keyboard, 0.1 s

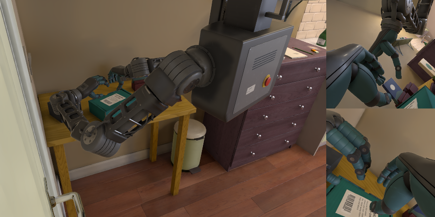R -201 579 1117, -26 93 26, -66 -37 65, 41, tips 15 19 125, 21 75 125, 4 75 126, -13 75 122. L -246 582 1060, 44 52 73, -43 84 -34, 42, tips 15 -18 124, 21 -75 125, 4 -75 125, -13 -76 122. Base. Camera 752, 4 53 85, 100 -7 0

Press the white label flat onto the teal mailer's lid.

esc
